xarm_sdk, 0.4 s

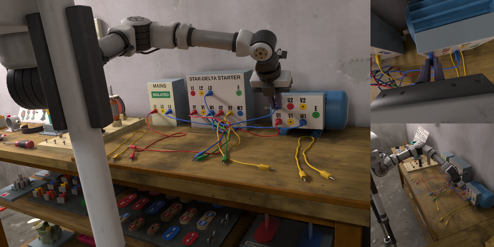R 697 -457 116, 50 -15 -85, -30 -96 -1, 10. Base. Camera -287 -426 343, 93 26 -26, 24 -97 -11
arm.set_servo_cartesian([697.4, -457.2, 116.4, -179.6, -31.5, -17.4])
arm.set_gripper_position(74)
base.move(0.0, 0.0, 0.0)

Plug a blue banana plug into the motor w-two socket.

arm.set_servo_cartesian([702.3, -457.9, 116.3, -179.8, -32.6, -16.9])
arm.set_gripper_position(161)
base.move(0.1, 0.0, 0.0)
